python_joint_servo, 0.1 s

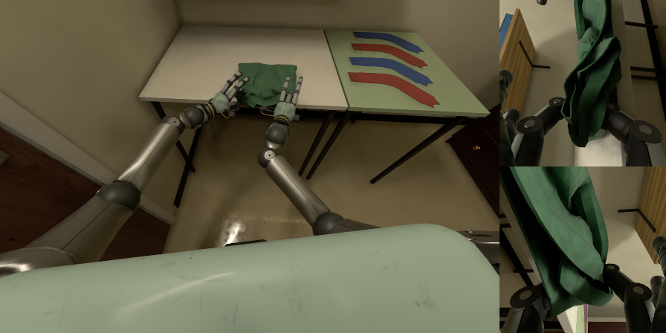R joints 17 5 -31 93 58 -22 -6, 713 -241 788, 90 -43 -5, 5 -1 100, 1, tips 0 -9 146, 23 77 145, 0 10 147, -23 82 144. L joints 41 17 -39 68 -30 12 35, 747 -49 792, 53 -84 -4, -5 2 -100, 4, tips 0 14 146, 23 -78 145, 0 -8 147, -23 -78 145. Torso joints 547. Base. Head -6 59. Camera 122 -7 1258, 51 -6 -86, -11 -99 0
right.servo_j([0.289, 0.090, -0.547, 1.624, 1.004, -0.377, -0.102])
right.gripper.move(0.001)
right.move_thumb(0.000, -0.009, 0.146)
right.move_index(0.023, 0.077, 0.145)
right.move_middle(0.000, 0.010, 0.147)
right.move_ring(-0.023, 0.082, 0.144)
left.servo_j([0.721, 0.293, -0.676, 1.185, -0.517, 0.213, 0.611])
left.gripper.move(0.004)
left.move_thumb(0.000, 0.014, 0.146)
left.move_index(0.023, -0.078, 0.145)
left.move_middle(0.000, -0.008, 0.147)
left.move_ring(-0.023, -0.078, 0.145)
torso.move(0.547)
base.move(0.000, 0.000, 0.000)
head.move(-0.110, 1.026)

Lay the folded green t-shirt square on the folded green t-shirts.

right.servo_j([0.304, 0.089, -0.536, 1.647, 1.000, -0.415, -0.127])
right.gripper.move(0.000)
right.move_thumb(0.000, 0.025, 0.122)
right.move_middle(0.000, -0.037, 0.110)
left.servo_j([0.738, 0.291, -0.669, 1.193, -0.531, 0.192, 0.631])
left.gripper.move(0.000)
left.move_thumb(0.000, -0.021, 0.123)
left.move_middle(0.000, 0.039, 0.109)
